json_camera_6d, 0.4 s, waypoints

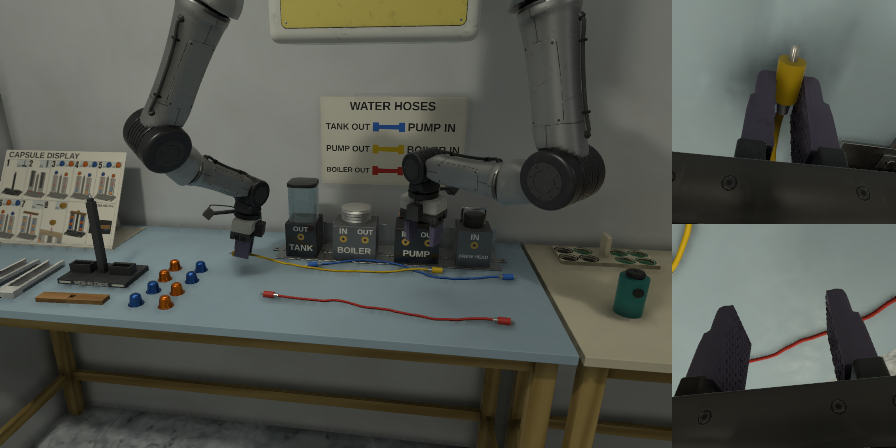R 205 29 1131, 6 92 40, 76 21 -62, 54. L -248 73 1283, -17 92 36, 14 -34 93, 15. Base. Camera 549, -1 -94 -34
{"right": {"position": [0.205, 0.029, 1.131], "rotation": [0.651, -0.339, 0.679, 0.756, 0.214, -0.618], "gripper": 0.054}, "left": {"position": [-0.248, 0.073, 1.283], "rotation": [-0.975, -0.212, 0.069, 0.139, -0.335, 0.932], "gripper": 0.015}, "base": [0.000, 0.000, 0.000]}

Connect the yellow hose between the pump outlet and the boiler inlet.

{"right": {"position": [0.179, 0.042, 1.167], "rotation": [0.839, -0.299, 0.454, 0.532, 0.279, -0.799], "gripper": 0.054}, "left": {"position": [-0.287, 0.066, 1.287], "rotation": [-0.975, -0.212, 0.068, 0.138, -0.336, 0.932], "gripper": 0.000}, "base": [0.000, 0.000, 0.000]}
